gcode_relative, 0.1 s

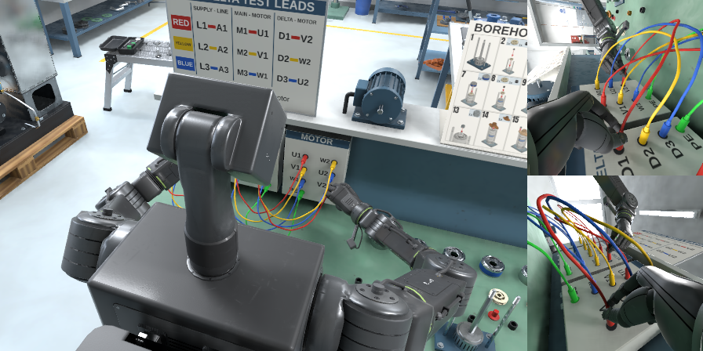R 665 -64 119, 71 52 -47, -1 68 73, 0, tips 14 31 105, 16 45 106, 5 36 58, -8 34 52, -17 33 47. L 664 132 210, 72 0 -69, 0 100 0, 0, tips 14 -32 104, 14 -47 106, 5 -37 58, -8 -34 52, -18 -33 47. Base. Camera -267 -171 889, 75 25 -61, 33 -94 2

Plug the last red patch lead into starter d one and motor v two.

T1 G91 G1 X2.9 Y-0.2 Z-0.5
T2 G91 G1 X2.7 Y-0.1 Z-0.3
T2 M100 (thumb) 0.0 -2.1 -1.3
T2 M100 (index) 0.3 1.9 -0.9
T2 M100 (middle) 0.2 0.0 -1.3
T2 M100 (little) -0.1 -0.1 -1.0
M100 (base) -0.3 0.0 0.0
